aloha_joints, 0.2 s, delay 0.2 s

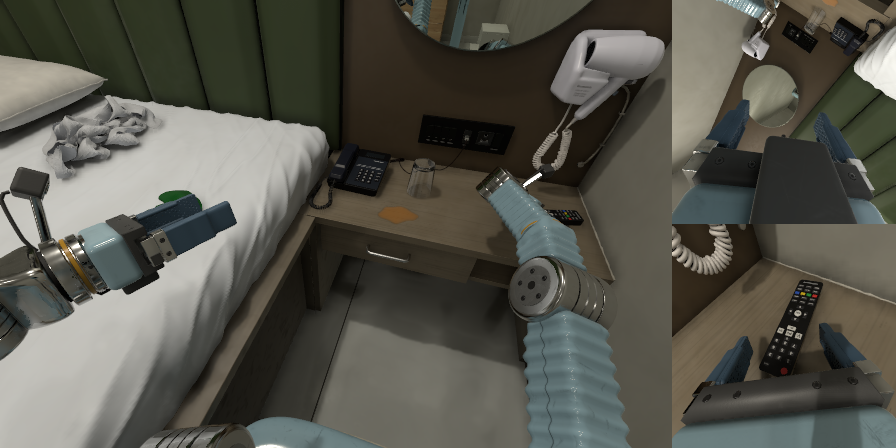R joints -6 71 2 35 102 -57 82, 833 -276 42, 56 -59 -58, -72 -69 0, 94. L joints 17 -56 -15 142 59 51 108, 286 273 336, 90 -44 -7, 38 84 -38, 94. Torso joints 183. Camera 51 26 592, 70 22 -68, 31 -95 0
[0.288, -0.971, -0.264, 2.475, 1.031, 0.894, 1.880, 1.00, -0.099, 1.232, 0.038, 0.619, 1.774, -0.994, 1.425, 1.00, 0.183]

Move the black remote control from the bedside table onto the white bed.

[0.288, -0.971, -0.264, 2.475, 1.032, 0.894, 1.880, 1.00, -0.076, 1.278, 0.037, 0.576, 1.765, -0.967, 1.424, 1.00, 0.183]
